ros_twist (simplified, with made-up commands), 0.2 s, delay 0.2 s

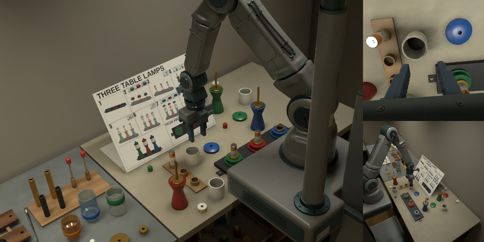R 446 101 904, 0 0 -100, -1 -100 0, 41. Base. Camera -610 907 1899, 67 -47 -57, -62 -78 -7

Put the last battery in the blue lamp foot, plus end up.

twist: {linear: {x: 0.065, y: 0.136, z: -0.030}, angular: {x: 0.00, y: 0.00, z: 0.00}}
gripper: {position: 0.041}
cmd_vel: {linear: {x: 0.000, y: 0.000}, angular: {z: 0.00}}
